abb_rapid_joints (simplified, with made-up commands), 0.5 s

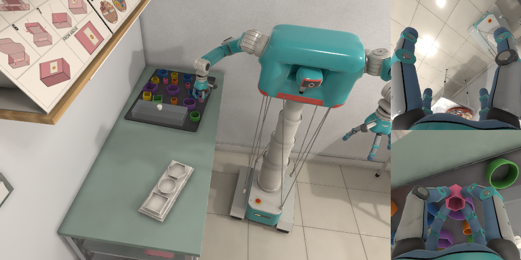R joints -55 30 39 135 55 -95 44, 44 -519 944, 0 0 -100, 50 -86 0, 25, tips 0 -20 122, 19 0 122, 0 18 122, -19 0 122. L joints 87 54 -60 93 -81 104 -31, 473 213 1223, 0 0 -100, 0 -100 0, 126, tips 0 73 123, 73 0 123, 0 -73 123, -73 0 123. Torso joints 580. Base. Camera 1297 -180 1929, -69 -20 -69, -29 96 1
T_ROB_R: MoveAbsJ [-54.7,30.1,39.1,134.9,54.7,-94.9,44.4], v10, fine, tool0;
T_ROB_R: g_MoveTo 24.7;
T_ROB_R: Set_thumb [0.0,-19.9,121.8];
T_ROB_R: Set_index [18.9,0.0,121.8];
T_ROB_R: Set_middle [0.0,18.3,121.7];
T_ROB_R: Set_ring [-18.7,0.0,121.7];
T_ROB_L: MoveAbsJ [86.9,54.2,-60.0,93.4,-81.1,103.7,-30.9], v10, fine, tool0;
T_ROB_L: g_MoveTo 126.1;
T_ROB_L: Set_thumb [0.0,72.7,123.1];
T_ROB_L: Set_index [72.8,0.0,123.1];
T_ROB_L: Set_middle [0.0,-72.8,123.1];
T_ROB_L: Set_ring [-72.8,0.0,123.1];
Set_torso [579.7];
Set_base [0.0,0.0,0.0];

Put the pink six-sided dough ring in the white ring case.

T_ROB_R: MoveAbsJ [-40.2,50.0,34.4,126.4,62.9,-98.5,57.6], v300, fine, tool0;
T_ROB_R: g_MoveTo 10.1;
T_ROB_R: Set_thumb [0.0,-12.6,118.7];
T_ROB_R: Set_index [6.6,0.0,116.0];
T_ROB_R: Set_middle [0.0,6.4,116.1];
T_ROB_R: Set_ring [-6.5,0.0,116.0];
T_ROB_L: MoveAbsJ [86.8,54.3,-60.0,93.5,-81.2,103.7,-30.9], v10, fine, tool0;
